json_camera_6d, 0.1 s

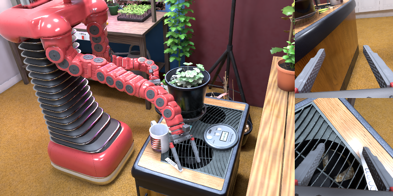R 180 282 1215, 32 95 -8, -91 28 -29, 80. L 48 -7 1744, 1 73 -68, -98 13 12, 80. Camera 1499, -8 -83 -56
{"right": {"position": [0.180, 0.282, 1.215], "rotation": [0.255, -0.165, -0.953, -0.914, 0.280, -0.293], "gripper": 0.080}, "left": {"position": [0.048, -0.007, 1.744], "rotation": [-0.180, -0.668, -0.722, -0.984, 0.132, 0.122], "gripper": 0.080}}

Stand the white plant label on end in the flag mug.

{"right": {"position": [0.169, 0.297, 1.198], "rotation": [0.255, -0.161, -0.953, -0.913, 0.284, -0.292], "gripper": 0.080}, "left": {"position": [0.048, -0.007, 1.743], "rotation": [-0.181, -0.667, -0.723, -0.983, 0.133, 0.123], "gripper": 0.080}}
